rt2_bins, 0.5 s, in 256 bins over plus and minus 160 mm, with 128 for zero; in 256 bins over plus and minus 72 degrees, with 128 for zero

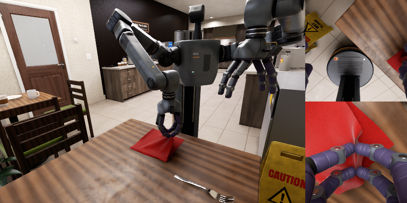R 457 -314 810, 0 0 -100, 0 100 0, 0, tips 22 -9 173, 22 7 172, -22 8 173, -22 -9 173. L 614 -60 1043, 0 0 -100, 0 -100 0, 151, tips 22 88 176, 22 -88 176, -22 -88 176, -22 88 176. Camera 1090 -485 1194, -94 14 -32, 16 99 -4

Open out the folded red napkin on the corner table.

0 134 123 146 128 128 128 255 128 128 128 128 128 128 128 128 128 128 128 128 128 128 128 128 128 128 0 128 128 128 128 128 128 128 128 128 128 128 128
